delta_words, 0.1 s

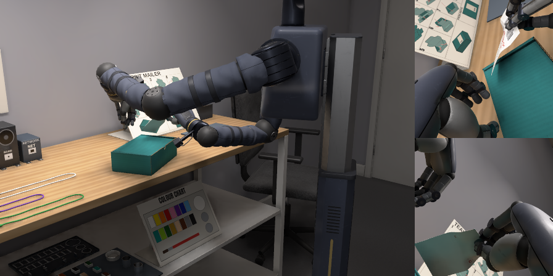R -155 393 1650, -55 30 78, -33 -94 13, 0, tips 18 47 122, 21 56 126, 4 52 125, -12 48 121, -28 50 109. L -287 406 1583, 0 100 0, -23 0 -97, 35, tips 15 -22 124, 21 -72 125, 4 -72 125, -13 -73 122, -27 -75 109. Base. Camera 1418, 0 28 96, 100 1 0

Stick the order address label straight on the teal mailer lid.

R left 18 down 4 near 50 ccw 2 open 1t497527485i498469483m501487492r500500500 L right 0 open 1t500501500i500500500m500500500r500499500l500500500 B500500500
